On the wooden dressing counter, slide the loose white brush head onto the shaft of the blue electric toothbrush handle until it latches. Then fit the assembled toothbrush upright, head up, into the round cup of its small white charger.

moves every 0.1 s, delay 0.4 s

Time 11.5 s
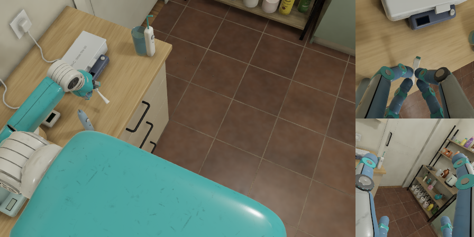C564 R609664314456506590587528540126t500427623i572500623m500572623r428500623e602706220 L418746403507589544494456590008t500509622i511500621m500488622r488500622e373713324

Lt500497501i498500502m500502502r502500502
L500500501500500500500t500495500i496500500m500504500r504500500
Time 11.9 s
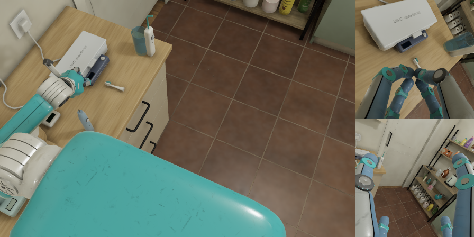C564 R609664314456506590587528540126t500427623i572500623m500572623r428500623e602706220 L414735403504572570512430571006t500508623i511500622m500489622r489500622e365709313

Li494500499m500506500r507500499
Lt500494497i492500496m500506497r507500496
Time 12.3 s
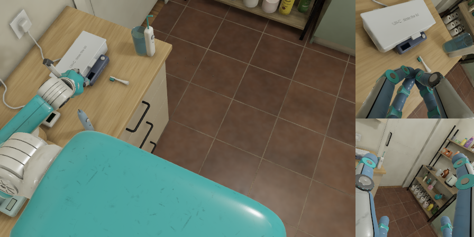C564 R609664314456506590587528540126t500427623i572500623m500572623r428500623e602706220 L414735403504571570512430570000t500505625i509500625m500492624r491500624e364709312

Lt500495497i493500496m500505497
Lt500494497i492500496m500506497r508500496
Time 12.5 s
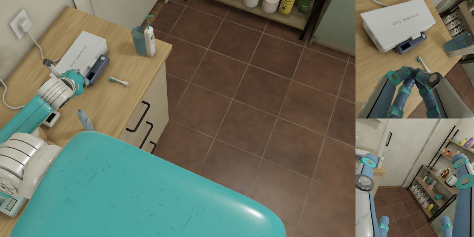C564 R609664314456506590587528540126t500427623i572500623m500572623r428500623e602706220 L414735403504571570512430570000t500506625i508500625m500493625r492500625e364709312

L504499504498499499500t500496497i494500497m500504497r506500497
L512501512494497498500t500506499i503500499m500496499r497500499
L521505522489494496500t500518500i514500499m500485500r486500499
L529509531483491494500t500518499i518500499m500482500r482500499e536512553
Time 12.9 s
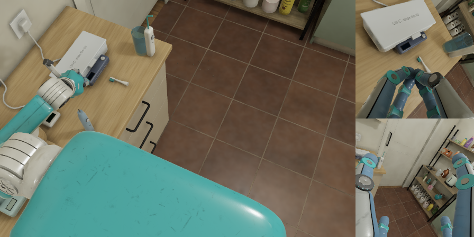C564 R609664314456506590587528540126t500427623i572500623m500572623r428500623e602706220 L414735403504571570512430571000t500505624i508500624m500493624r492500624e364709312

L534513535479489493500t500515499e547511559
L535516535477488494500t500507499i509500500r491500500e552505559
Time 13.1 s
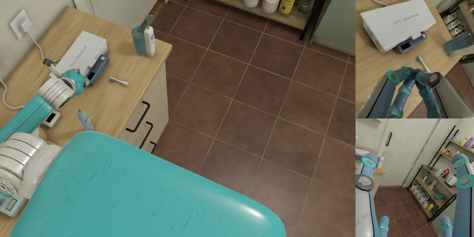C564 R609664314456506590587528540126t500427623i572500623m500572623r428500623e602706220 L414735404504572569511431571000t500505624i508500624m500493624r492500624e365709313

L532522533476486495500
L529529529476485496500i501500500r499500500
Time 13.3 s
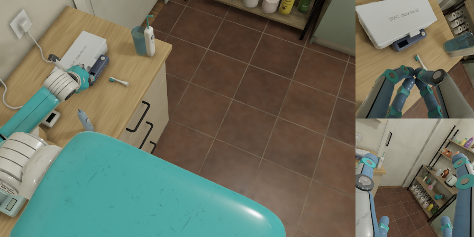C564 R609664314456506590587528540126t500427623i572500623m500572623r428500623e602706220 L418736408503577564506436577009t500511624i511500623m500489623r489500623e369711322

L524535523477486497500
L516539516480487498500
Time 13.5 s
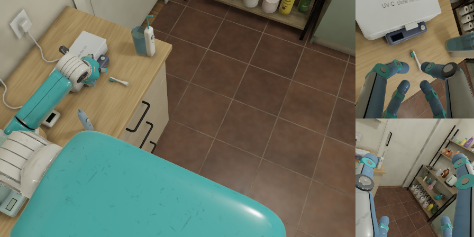C564 R609664314457506590587528540126t500427623i572500623m500572623r428500623e602706220 L426740415503586552497449586031t500523623i522500623m500478623r477500623e379713334

L508537510484489499500
L503530504489492500500
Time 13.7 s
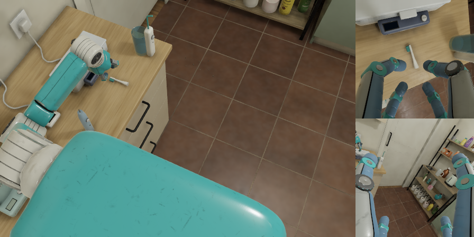C564 R609664314457506590587528540126t500427623i572500623m500572623r428500623e602706220 L433745422501593536486465593037t500526623i526500623m500475623r474500623e390713347

L501520501493495500500
L499509500
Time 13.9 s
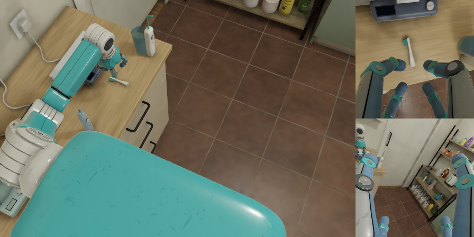C564 R609664314457506590587528540126t500427623i572500623m500572623r428500623e602706220 L439752427501598519476482595038t500526623i526500623m500475623r474500623e401711355

L499502499500499500500
L499499499
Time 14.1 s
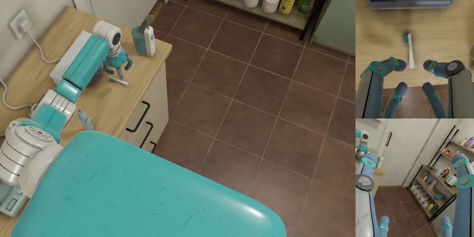C564 R609664314457506590587528540126t500427623i572500623m500572623r428500623e602706220 L441761429500600506468494595038t500526623i526500623m500475623r474500623e409708361

hold
L499502499t500499500i498500499m500503499r502500499
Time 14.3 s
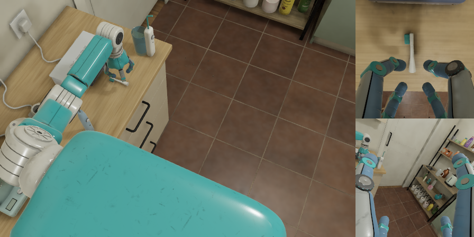C564 R609664314456506590587528540126t500427623i572500623m500572623r428500623e602706220 L441766430500600500464500593038t500526623i526500623m500475623r474500623e413707363

L498510498t500497499i495500498m500505498r505500498
L497517497t500499500i499500500m500502500r501500500
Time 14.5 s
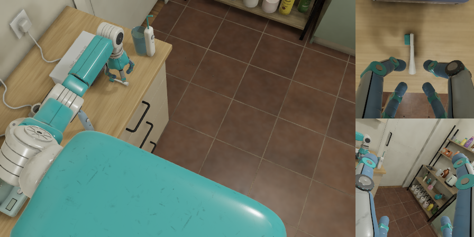C564 R609664314456506590587528540126t500427623i572500623m500572623r428500623e602706220 L441766430500600500464500593038t500526623i526500623m500475623r474500623e413707363

L498519497500501500500t500498499i497500499m500503499r503500499
L499517498r502500500
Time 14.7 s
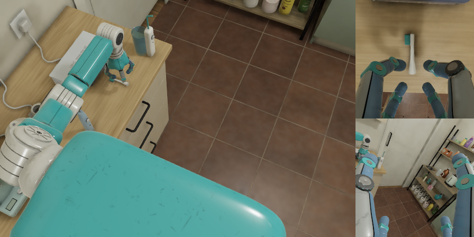C564 R609664314456506590587528540126t500427623i572500623m500572623r428500623e602706220 L441766430500600500463500593038t500526623i526500623m500475623r474500623e413707363

L499513499t500501500i500500501m500501500r500500501
L499509499t500499500i498500500m500502500r502500500
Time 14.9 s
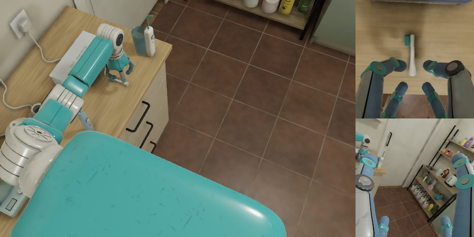C564 R609664314456506590587528540126t500427623i572500623m500572623r428500623e602706220 L441768429500600500463500593035t500525623i524500622m500477623r476500622e413707362

L500506499
L501503500t500498500
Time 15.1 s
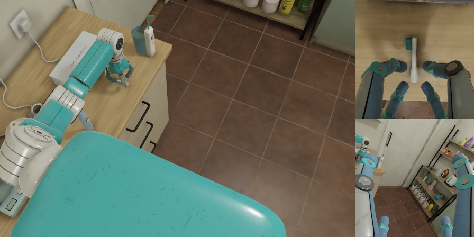C564 R609664314456506590587528540126t500427623i572500623m500572623r428500623e602706220 L440773429500600500464500593033t500524623i523500622m500478623r477500622e414708362

Lt500501500i500500501m500499500r500500501
Lt500499500i498500499m500501499r503500499
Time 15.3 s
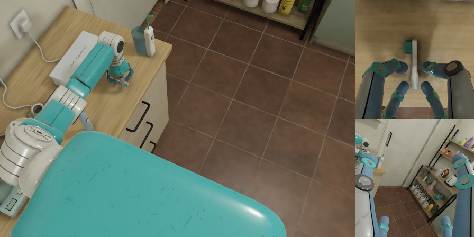C564 R609664314456506590587528540126t500427623i572500623m500572623r428500623e602706220 L440776429500600500464500593031t500524622i522500622m500479622r478500622e415708362

Lt500500501i502500501m500497501r498500501
L499499499t500500501
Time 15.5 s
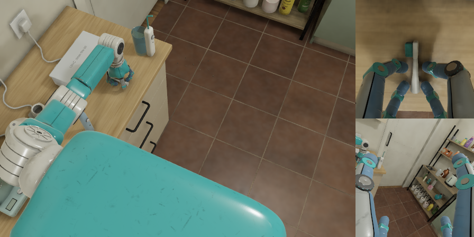C564 R609664314456506590587528540126t500427623i572500623m500572623r428500623e602706220 L440778429500600500464500593030t500523622i522500622m500480622r478500622e415708362

hold
hold
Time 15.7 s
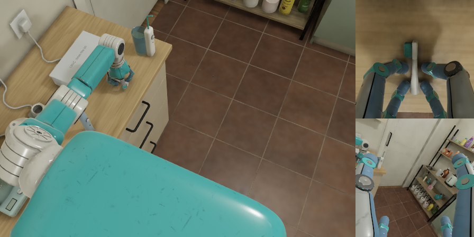C564 R609664314456506590587528540126t500427623i572500623m500572623r428500623e602706220 L440778429500600500464500593030t500523622i521500622m500480622r479500623e416708362

Lt500496500i496500500m500504500r505500500
hold
Lt500495500i496500500m500505500r505500500
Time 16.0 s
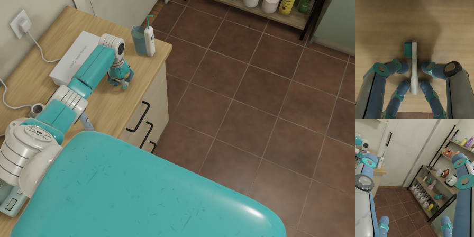C564 R609664314456506590587528540126t500427623i572500623m500572623r428500623e602706220 L440778429500600500464500593030t500522623i521500623m500479623r478500623e416708362

Lt500496500i496500500m500505500r505500500
Lt500496500i496500500m500505500r505500500
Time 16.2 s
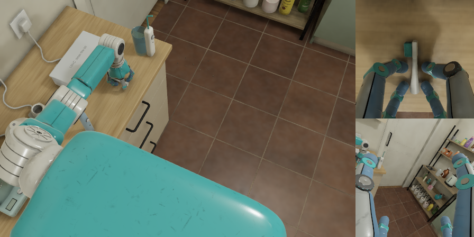C564 R609664314456506590587528540126t500427623i572500623m500572623r428500623e602706220 L440778429500600500464500593032t500523623i522500623m500478623r478500623e416708362

Lt500495500i496500500m500505500r505500500
Lt500495500i495500500m500500499r500500499
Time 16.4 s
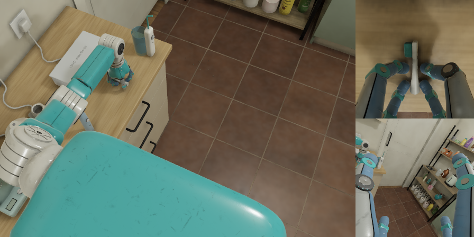C564 R609664314456506590587528540126t500427623i572500623m500572623r428500623e602706220 L440778429500600500464500593025t500519623i519500623m500481623r481500623e416708362

Lt500495500i495500500m500499499r500500499
Lt500501500i495500500
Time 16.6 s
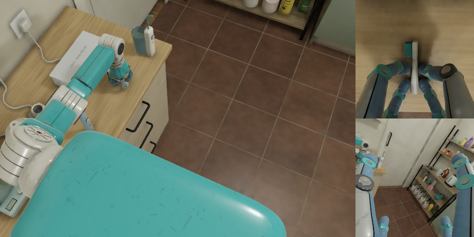C564 R609664314456506590587528540126t500427623i572500623m500572623r428500623e602706220 L440778429500600500464500593021t500517623i517500623m500483623r483500623e416708362

Lt500498499i497500498m500506498r506500498
Lm500508498r507500498
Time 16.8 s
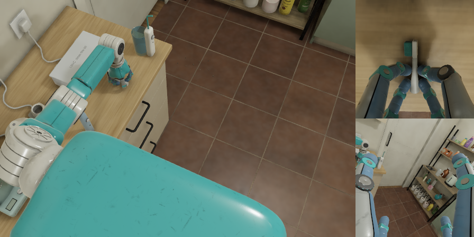C564 R609664314456506590587528540126t500427623i572500623m500572623r428500623e602706220 L440778429500600500464500593017t500514623i515500623m500484624r484500624e416708362

Lt500497498m500506498r506500498
Lm500504499
Li497500499
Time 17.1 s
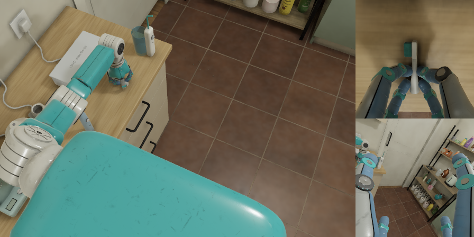C564 R609664314456506590587528540126t500427623i572500623m500572623r428500623e602706220 L440778429500600500464500593018t500513623i513500624m500482623r483500623e416708362

hold
L500494500501501499500
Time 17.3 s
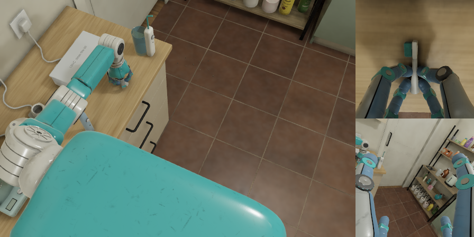C564 R609664314456506590587528540126t500427623i572500623m500572623r428500623e602706220 L440778429500600500464500593015t500513623i513500623m500484623r484500623e415708362

L500483499504503498500
L499472498509506496500e478513482
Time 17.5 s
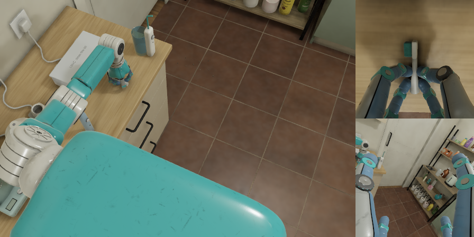C564 R609664314456506590587528540126t500427623i572500623m500572623r428500623e602706220 L440778429500600500464500593015t500513623i513500623m500484623r485500623e416708362

L499468496516511494500
L498467494522514494500
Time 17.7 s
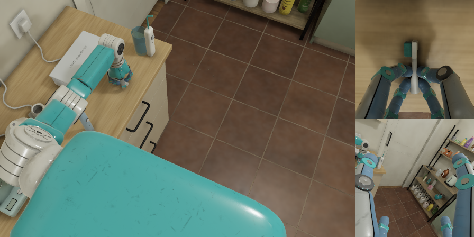C564 R609664314456506590587528540126t500427623i572500623m500572623r428500623e602706220 L440778429500600500465500594015t500513622i513500623m500484623r485500623e416708362

L499468492525515495500
L499469492526515497500
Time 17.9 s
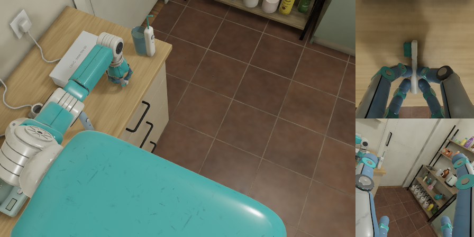C564 R609664314456506590587528540126t500427623i572500623m500572623r428500623e602706220 L440774429502600504467497594015t500513622i513500623m500484623r485500623e413709361

L499469491526513499500t500498500i496501498m500505498r504501499
L499469489526512502500e474507466
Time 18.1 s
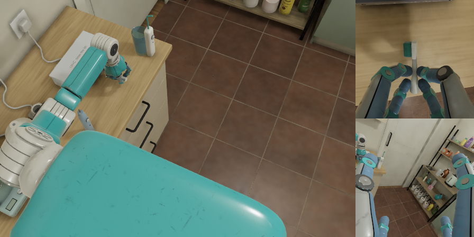C564 R609664314456506590587528540126t500427623i572500623m500572623r428500623e602706220 L440767428508598517475485596015t500513622i513500623m500484623r485500623e407713355

L499469487526510505500e478506466
L498469485527508507500e481505467
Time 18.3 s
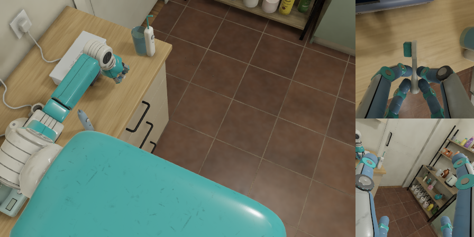C564 R609664314456506590587528540126t500427623i572500623m500572623r428500623e602706220 L440760427514593534485468594015t500513622i513500623m500484623r485500623e398716347

L497470483527506510500e485505467
L496471481525504513500e491506467
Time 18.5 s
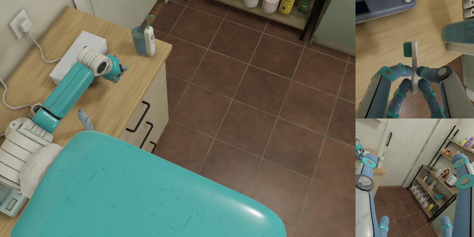C564 R609664314456506590587528540126t500427623i572500623m500572623r428500623e602706220 L440753425518585550494451587015t500513623i513500623m500484623r484500623e392717340

L495472479524502515500e496507467
L493475476523499518500i497501499r504501498
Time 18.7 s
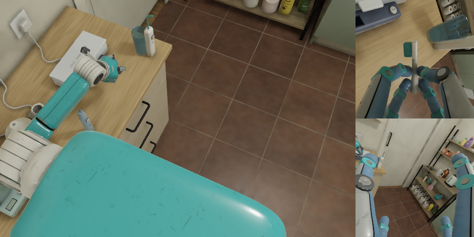C564 R609664314456506590587528540126t500427623i572500623m500572623r428500623e602706220 L440747423518574564502434575015t500513623i513500623m500484623r484500624e387719333

L491477474521496519500
L488479471519493521500
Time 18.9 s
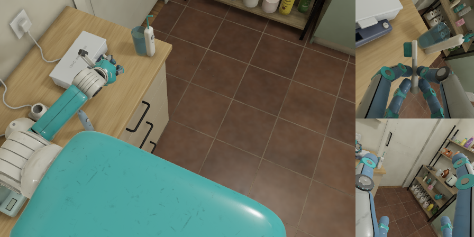C564 R609664314456506590587528540126t500427623i572500623m500572623r428500623e602706220 L439740419515562577510421561015t500513623i513500623m500484623r484500624e383720326

L485484467518490522500
L481490462516488522500i497501498r504501498
